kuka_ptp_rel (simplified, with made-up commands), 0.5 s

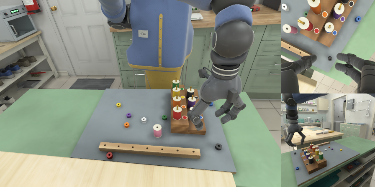R joints 125 -14 -115 80 -61 40 62, 686 342 109, -2 2 -100, -59 81 3, 55, tips 0 -46 173, 15 32 161, -15 31 160. Torso joints 482. Camera 1080 272 509, -73 -30 -61, -32 94 -9

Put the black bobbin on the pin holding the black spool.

PTP_REL {A1 -2.55, A2 -4.51, A3 -3.04, A4 -7.05, A5 0.93, A6 1.45, A7 -10.49}
GRIP(28.5)
SET_thumb({thumb_x 0.0, thumb_y 13.1, thumb_z -8.3})
SET_index({index_x 0.0, index_y -5.9, index_z 0.0})
SET_middle({middle_x 0.0, middle_y -4.0, middle_z 0.0})
